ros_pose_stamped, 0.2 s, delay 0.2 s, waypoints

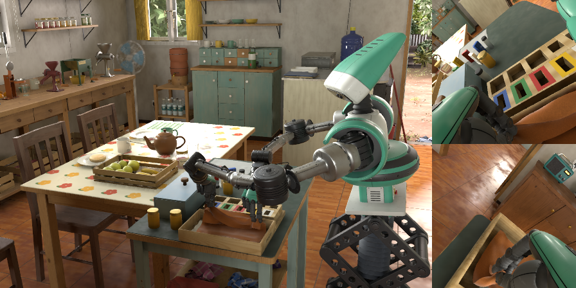R 364 189 865, 1 -1 -100, -5 100 -1, 0, tips 14 44 124, 25 52 126, 5 57 124, -10 43 56, -22 42 51. L 551 191 894, -1 -1 -100, -11 99 -1, 0, tips 14 -40 122, 24 -44 123, 5 -52 124, -10 -43 56, -22 -42 51. Base. Camera -79 1595 1594, 38 -88 -29, -92 -39 -2
right_pose: {position: {x: 0.3642, y: 0.1894, z: 0.8652}, orientation: {x: -0.024, y: 1.000, z: -0.003, w: 0.005}}
right_gripper: {position: 0.0000}
right_thumb: {thumb_x: 0.0141, thumb_y: 0.0444, thumb_z: 0.1237}
right_index: {index_x: 0.0249, index_y: 0.0521, index_z: 0.1262}
right_middle: {middle_x: 0.0054, middle_y: 0.0567, middle_z: 0.1241}
right_ring: {ring_x: -0.0100, ring_y: 0.0431, ring_z: 0.0556}
right_little: {little_x: -0.0219, little_y: 0.0416, little_z: 0.0506}
left_pose: {position: {x: 0.5511, y: 0.1909, z: 0.8935}, orientation: {x: 0.056, y: -0.998, z: 0.003, w: 0.004}}
left_gripper: {position: 0.0000}
left_thumb: {thumb_x: 0.0144, thumb_y: -0.0403, thumb_z: 0.1223}
left_index: {index_x: 0.0243, index_y: -0.0437, index_z: 0.1232}
left_middle: {middle_x: 0.0052, middle_y: -0.0520, middle_z: 0.1243}
left_ring: {ring_x: -0.0100, ring_y: -0.0431, ring_z: 0.0557}
left_little: {little_x: -0.0219, little_y: -0.0419, little_z: 0.0508}
base: {forward: 0.0000, left: 0.0000, turn_left: 0.000}

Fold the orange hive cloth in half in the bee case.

right_pose: {position: {x: 0.3644, y: 0.1895, z: 0.8703}, orientation: {x: -0.020, y: 1.000, z: -0.003, w: 0.006}}
right_thumb: {thumb_x: 0.0178, thumb_y: 0.0674, thumb_z: 0.1126}
right_index: {index_x: 0.0199, index_y: 0.0377, index_z: 0.1197}
right_middle: {middle_x: 0.0055, middle_y: 0.0481, middle_z: 0.1204}
right_ring: {ring_x: -0.0104, ring_y: 0.0427, ring_z: 0.0558}
right_little: {little_x: -0.0214, little_y: 0.0415, little_z: 0.0509}
left_pose: {position: {x: 0.5485, y: 0.1883, z: 0.9176}, orientation: {x: 0.080, y: -0.997, z: 0.003, w: 0.003}}
left_thumb: {thumb_x: 0.0173, thumb_y: -0.0547, thumb_z: 0.1161}
left_index: {index_x: 0.0204, index_y: -0.0373, index_z: 0.1200}
left_middle: {middle_x: 0.0051, middle_y: -0.0431, middle_z: 0.1199}
left_ring: {ring_x: -0.0102, ring_y: -0.0434, ring_z: 0.0555}
left_little: {little_x: -0.0213, little_y: -0.0409, little_z: 0.0514}
base: {forward: -0.0001, left: -0.0006, turn_left: 0.000}
